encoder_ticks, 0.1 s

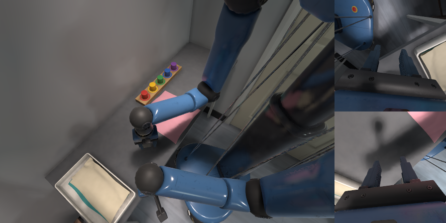R joints -21 -1 110 0 -109 -68, 400 -95 78, 0 0 -100, -100 3 0, 46. L joints -20 -1 109 0 -108 -71, 405 95 76, 0 0 -100, 100 -3 0, 46. Torso joints 713. Base. Camera 375 197 748, -12 -55 -83, -97 23 -1
1814,2033,3301,2048,811,1277,46,1815,2041,3290,2048,816,1235,46,713,0,0,2048

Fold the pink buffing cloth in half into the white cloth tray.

1814,2032,3302,2048,812,1278,46,1814,2040,3291,2048,816,1236,46,713,-2,2,1990
